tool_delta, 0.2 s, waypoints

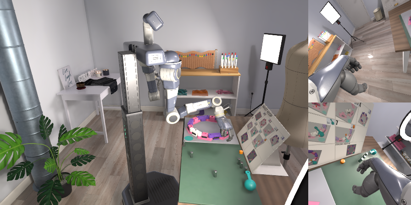R 432 739 1160, -1 100 0, 36 0 -93, 44, tips 15 17 124, 24 76 126, 6 76 125, -10 40 65, -21 39 59. L 50 637 1883, 0 100 0, -91 0 -42, 49, tips 15 -15 124, 21 -79 125, 4 -79 125, -12 -79 122, -28 -81 109. Base. Camera 849, -2 38 93, 100 4 0

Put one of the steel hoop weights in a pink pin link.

R490565500500501483500t500500500i499500500m499500501r500500500l500501501 L500500500500500500501t500501500i500500500m500500500r500500500l500500500 B500500500
